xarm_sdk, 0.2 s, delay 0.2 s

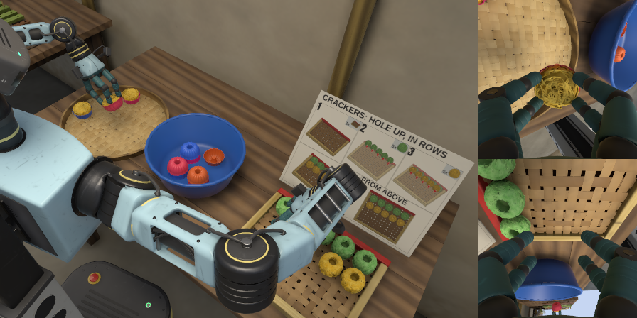R 302 -508 125, 6 40 -92, -97 22 3, 56, tips 19 -36 131, 19 36 131, -19 36 131, -19 -37 131. L 459 133 146, -7 -53 -85, -19 -83 53, 36, tips 19 26 130, 19 -27 131, -19 -27 131, -19 27 131. Base. Camera -223 -549 908, 62 22 -75, 40 -91 6
right.set_servo_cartesian([301.6, -508.4, 124.9, 178.0, 23.5, -103.7])
right.set_gripper_position(429)
right.move_thumb(18.5, -36.3, 130.9)
right.move_index(18.6, 36.3, 130.9)
right.move_middle(-18.6, 36.3, 131.2)
right.move_ring(-18.6, -36.6, 131.0)
left.set_servo_cartesian([459.0, 133.2, 146.4, 147.9, -2.5, -11.0])
left.set_gripper_position(278)
left.move_thumb(18.6, 25.9, 130.4)
left.move_index(18.6, -26.8, 130.5)
left.move_middle(-18.6, -26.9, 131.0)
left.move_ring(-18.6, 26.6, 130.7)
base.move(0.0, 0.0, 0.0)

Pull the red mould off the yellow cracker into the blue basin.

right.set_servo_cartesian([318.2, -396.1, 153.7, 176.9, 40.2, -102.5])
right.set_gripper_position(432)
right.move_thumb(18.4, -36.8, 130.9)
right.move_index(18.6, 37.2, 130.9)
right.move_middle(-18.6, 36.7, 130.8)
right.move_ring(-18.6, -37.6, 130.6)
left.set_servo_cartesian([432.9, 92.4, 171.3, 131.3, -2.7, -8.8])
left.set_gripper_position(165)
left.move_thumb(18.1, 18.1, 128.5)
left.move_index(19.6, -14.9, 127.6)
left.move_middle(-17.6, -14.8, 128.0)
left.move_ring(-17.6, 14.8, 127.8)
base.move(-0.2, 0.1, 0.0)
